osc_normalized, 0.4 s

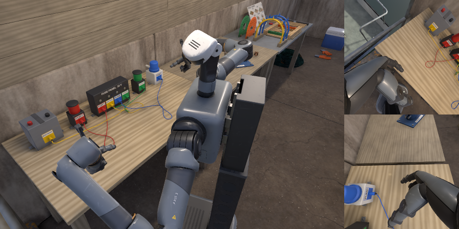R 369 -628 181, 70 11 -71, -49 -65 -58, 69, tips 17 -11 122, 29 104 124, 6 44 75, -13 40 67. L 363 265 241, -12 -84 -52, -57 -37 73, 48, tips 17 -2 124, 28 -90 125, 6 -44 75, -13 -40 66. Base. Camera -74 740 898, 26 -74 -61, -94 -33 0

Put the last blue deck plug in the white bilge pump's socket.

[-0.014, 0.003, 0.014, -0.008, 0.002, -0.003, -0.46, 0.000, 0.000, 0.000, 0.000, 0.000, 0.000, 0.000, 0.000, 0.000, 0.000, 0.000, 0.000, 0.000, 0.000, 0.000, 0.000, 0.000, 0.000, -0.01, 0.000, 0.000, 0.000, 0.000, 0.000, 0.000, 0.000, 0.000, 0.000, 0.000, 0.000, 0.000, 0.000, 0.000, 0.000]
